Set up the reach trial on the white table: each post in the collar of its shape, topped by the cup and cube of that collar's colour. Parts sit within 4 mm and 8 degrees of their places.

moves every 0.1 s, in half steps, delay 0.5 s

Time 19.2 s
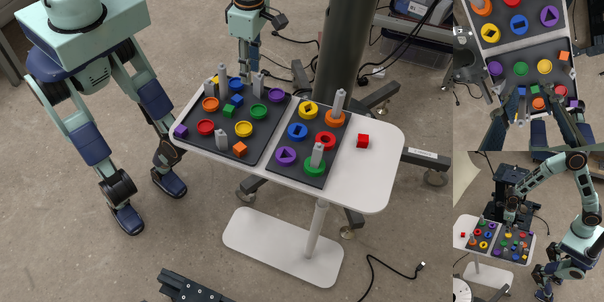C552 R502658441500600500458500409040e443522451

R492514512
hold
R498502501
hold
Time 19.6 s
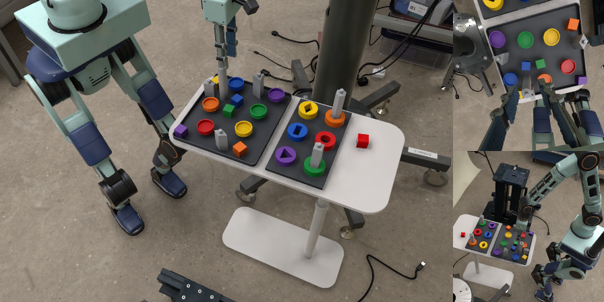C552 R489660456500600500459499409040e438519457

hold
R502506499
R502516499
R500528500
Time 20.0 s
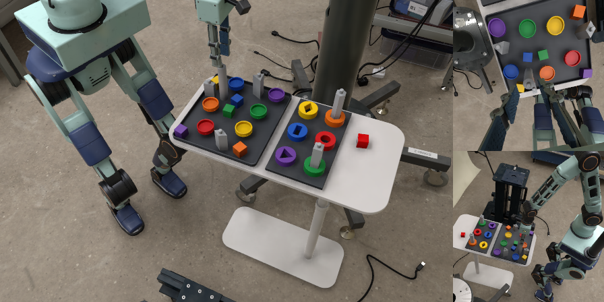C552 R488663458499600500459500409040e439519458

R500536500
R499536498
R502534499
R500528500
